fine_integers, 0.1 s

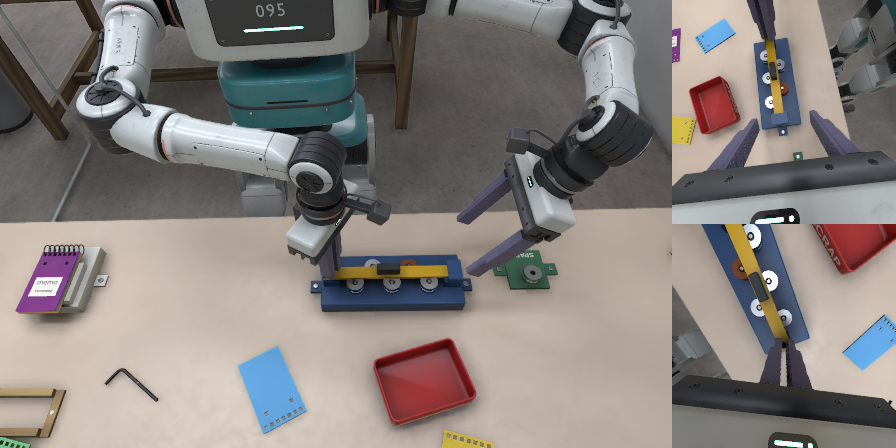R 466 75 73, 0 0 -100, 85 -53 0, 9. L 461 307 125, -2 -47 -88, -100 4 0, 90. Base. Camera 851 111 730, -59 -3 -81, 2 100 -5
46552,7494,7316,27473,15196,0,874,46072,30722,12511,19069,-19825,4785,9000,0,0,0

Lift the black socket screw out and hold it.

46553,7506,7317,27428,15278,-6,35,46060,30726,12537,19069,-19825,4788,9000,-8,-6,-1
